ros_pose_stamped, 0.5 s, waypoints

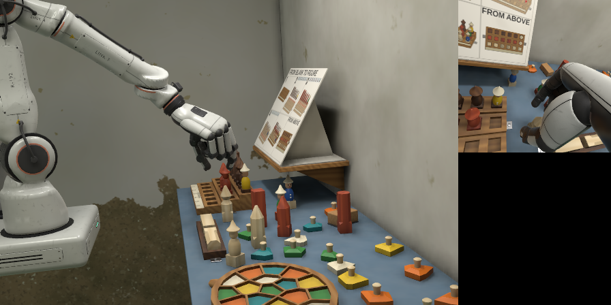R 528 152 155, 14 22 -97, 88 -48 1, 27, tips 21 33 176, 22 100 178, 9 61 105, -14 57 94, -30 56 84. Base. Camera 398 -1310 433, 11 98 -17, 99 -12 -8
pose: {position: {x: 0.5283, y: 0.1515, z: 0.1545}, orientation: {x: -0.851, y: -0.508, z: -0.117, w: 0.062}}
gripper: {position: 0.0268}
thumb: {thumb_x: 0.0212, thumb_y: 0.0328, thumb_z: 0.1764}
index: {index_x: 0.0215, index_y: 0.1004, index_z: 0.1781}
middle: {middle_x: 0.0089, middle_y: 0.0614, middle_z: 0.1051}
ring: {ring_x: -0.0143, ring_y: 0.0570, ring_z: 0.0935}
little: {little_x: -0.0303, little_y: 0.0556, little_z: 0.0844}
base: {forward: 0.0000, left: 0.0000, turn_left: 0.000}

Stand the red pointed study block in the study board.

pose: {position: {x: 0.5357, y: 0.0718, z: 0.1549}, orientation: {x: -0.779, y: -0.621, z: -0.071, w: 0.048}}
gripper: {position: 0.0267}
thumb: {thumb_x: 0.0216, thumb_y: 0.0337, thumb_z: 0.1764}
index: {index_x: 0.0219, index_y: 0.0990, index_z: 0.1780}
middle: {middle_x: 0.0087, middle_y: 0.0617, middle_z: 0.1049}
ring: {ring_x: -0.0144, ring_y: 0.0570, ring_z: 0.0934}
little: {little_x: -0.0299, little_y: 0.0556, little_z: 0.0844}
base: {forward: 0.0001, left: -0.0002, turn_left: 0.000}
